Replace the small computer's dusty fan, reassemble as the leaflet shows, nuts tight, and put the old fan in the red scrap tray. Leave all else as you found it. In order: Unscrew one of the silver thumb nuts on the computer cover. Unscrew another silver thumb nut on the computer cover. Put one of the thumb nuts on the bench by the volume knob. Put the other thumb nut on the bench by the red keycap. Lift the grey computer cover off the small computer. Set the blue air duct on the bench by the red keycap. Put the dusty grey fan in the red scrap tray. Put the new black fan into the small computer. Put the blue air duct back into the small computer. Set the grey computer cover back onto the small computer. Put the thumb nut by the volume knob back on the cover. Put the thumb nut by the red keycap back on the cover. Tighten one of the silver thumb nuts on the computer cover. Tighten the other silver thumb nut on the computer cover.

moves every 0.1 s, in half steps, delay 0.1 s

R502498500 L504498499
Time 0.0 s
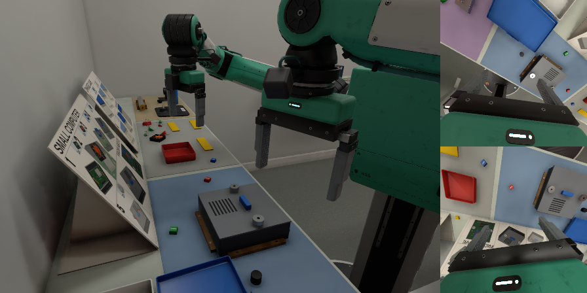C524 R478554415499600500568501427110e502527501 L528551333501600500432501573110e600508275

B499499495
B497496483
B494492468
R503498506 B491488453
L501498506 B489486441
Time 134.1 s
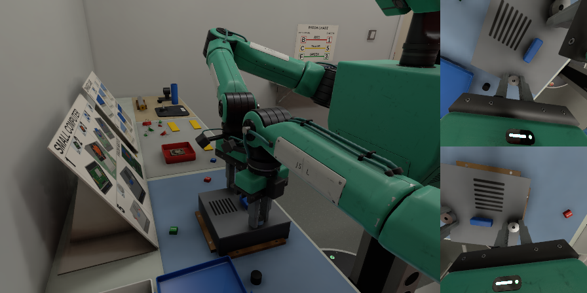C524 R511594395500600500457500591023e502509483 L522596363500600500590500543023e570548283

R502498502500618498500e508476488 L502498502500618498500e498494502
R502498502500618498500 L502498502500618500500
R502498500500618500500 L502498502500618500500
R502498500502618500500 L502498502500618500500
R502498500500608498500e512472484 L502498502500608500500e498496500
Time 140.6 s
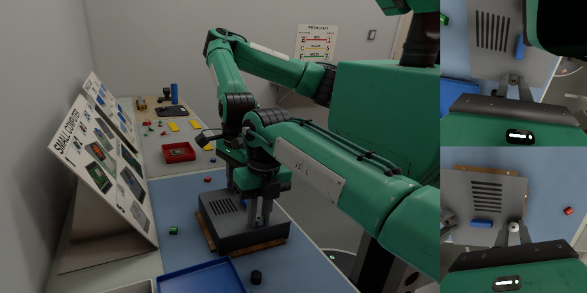C524 R511594395500600500450500587022e501510483 L522596363500600500597500525022e570548283

R502498500500598500500 L502498500500596500500
R502498500500598500500e508478490 L502498500500596500500
R502498500500600500500 L502498500500596500500
R502498500500600498500 L502498500500596500500e498494502
R502498500500598498500 L502498500500596500500
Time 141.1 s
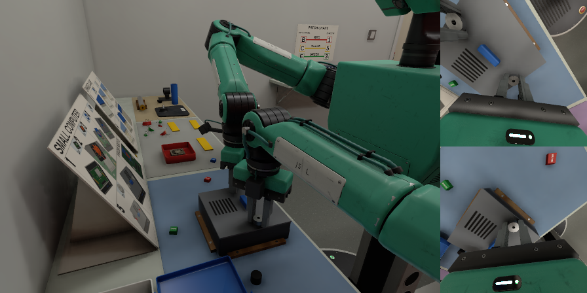C524 R511595395499600500539500592022e503505481 L522596363500600500580500440022e570548283

R502498500500594500500e508478488 L502498500500592500500
R502498500500560500500 L502498500500558500500
R502498500500524500500 L504498502500524500500
L504498502
hold
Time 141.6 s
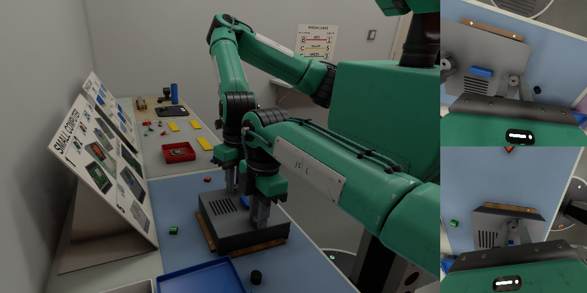C524 R512595395500600500579500561022e505501479 L522596363500600500541500409022e570547283

R502498502500506500522 L504498502500506500522
hold
hold
hold
R500494500 L502496500
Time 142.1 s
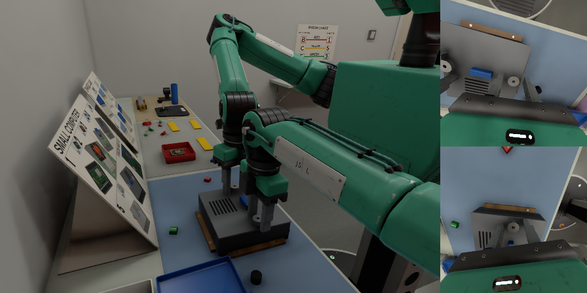C524 R512594395500600500580500559044e505501479 L523596363500600500539500408044e570547283

R500476504 L502476498
R498452510500500500526 L506452492500500500526
R494428524 L512428478
R488416540 L516416462
R482422560 L522422442
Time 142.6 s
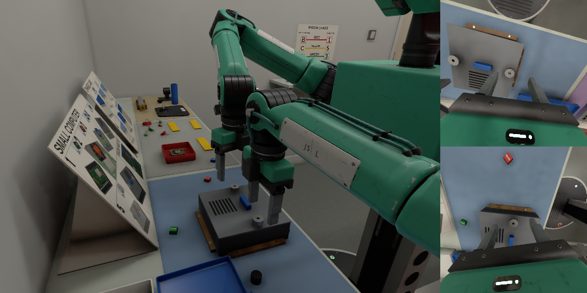C524 R510583398500600500581500559070e507497484 L524584359500600500539500408070e571542282

R476438572e525486582 L528436430
R478456564 L524454436
R486468546500500500500 L518468454
R494484524 L510484478
hold
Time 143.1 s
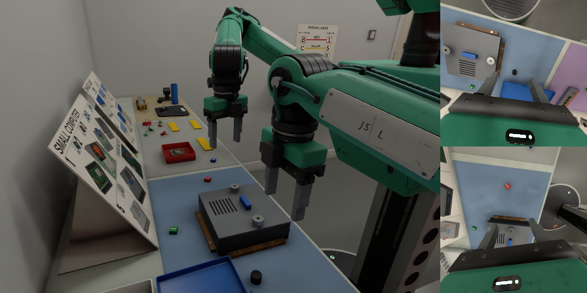C524 R505570413500600499581501559070e514493503 L529571344500600501539501408070e584536272

L502500500
hold
hold
hold
hold
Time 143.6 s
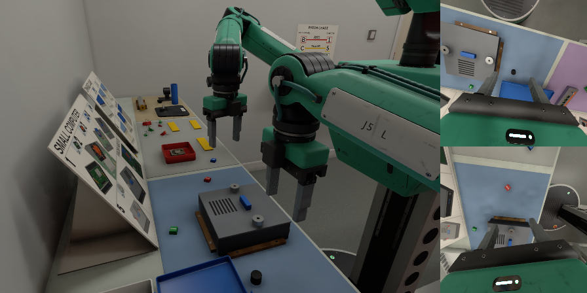C524 R505570414500600500581500559070e514494504 L530571344500600500539500408070e584536272

hold
hold
hold
hold
hold
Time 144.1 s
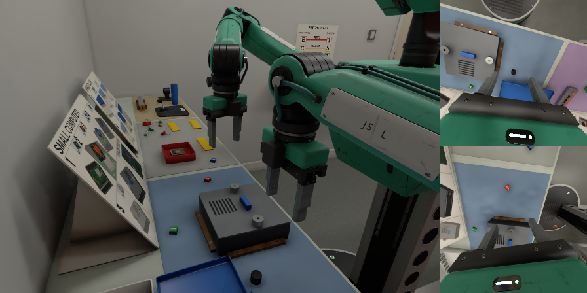C524 R505570414500600500581500559070e514494504 L529571344500600500539500408070e584536272

done
